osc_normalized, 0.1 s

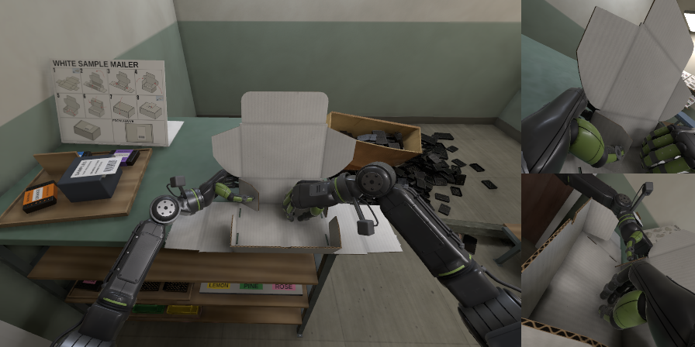R 476 -85 870, 18 18 -97, 11 97 20, 7, tips 14 36 124, 21 58 126, 4 58 125, -13 59 122, -28 60 109. L 540 38 912, 0 -97 -25, -99 3 -13, 53, tips 16 -14 125, 21 -83 125, 4 -80 126, -12 -77 122, -29 -81 110. Base. Head 1 42. Camera 102 2 1358, 74 2 -67, 2 -100 0

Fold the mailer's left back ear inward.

[0.000, 0.000, 0.000, 0.000, 0.000, 0.000, 0.56, 0.000, 0.000, 0.000, 0.000, 0.000, 0.000, 0.000, 0.000, 0.000, 0.000, 0.000, 0.000, 0.000, 0.000, 0.000, -0.006, -0.003, 0.001, 0.025, -0.034, -0.016, -0.76, -0.006, -0.021, 0.005, 0.000, -0.016, -0.004, 0.000, 0.000, 0.000, 0.000, -0.025, -0.004, 0.012, -0.001, -0.002, 0.000, 0.000, 0.000, 0.000, 0.000]
